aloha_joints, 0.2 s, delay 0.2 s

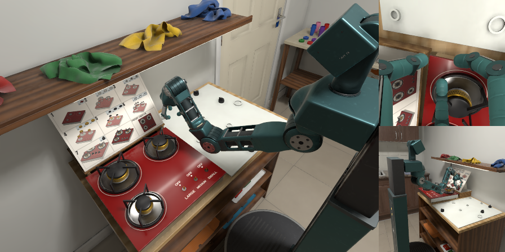R joints -17 55 97 -32 -105 -163, 621 78 174, 19 -10 -98, -90 38 -21, 41, tips 0 -31 151, 24 14 151, -24 14 151. Torso joints 503. Base. Camera -42 585 834, 55 -50 -67, -71 -70 -6
[-0.288, 0.956, 1.695, -0.566, -1.832, -2.844, 0.28, 0.000, -0.031, 0.151, 0.024, 0.014, 0.151, -0.024, 0.014, 0.151, 0.503, 0.000, 0.000, 0.000]

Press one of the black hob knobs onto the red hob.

[-0.108, 0.947, 1.567, -0.517, -1.753, -2.861, 0.32, 0.000, -0.032, 0.152, 0.028, 0.015, 0.152, -0.027, 0.016, 0.152, 0.503, 0.000, 0.000, 0.000]
